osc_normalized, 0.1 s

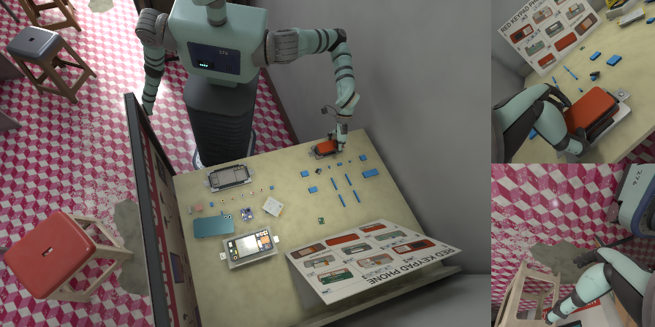R 185 -491 469, 81 -51 -27, 3 50 -87, 81, tips 13 -10 103, 18 89 104, 3 90 105. L 223 524 859, 7 -13 -99, -91 -41 0, 27, tips 13 -13 91, 14 -66 91, 5 -38 54. Base. Camera 800 199 1759, -42 -2 -91, -17 98 6

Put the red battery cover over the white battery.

[0.000, 0.000, 0.000, 0.000, 0.000, 0.000, -1.00, 0.000, 0.000, 0.000, 0.000, 0.000, 0.000, 0.000, 0.000, 0.000, -0.001, 0.002, -0.027, 0.000, 0.000, 0.000, 0.71, 0.000, 0.000, 0.000, 0.000, 0.000, 0.000, 0.000, 0.000, 0.000, 0.000, 0.000, 0.000]
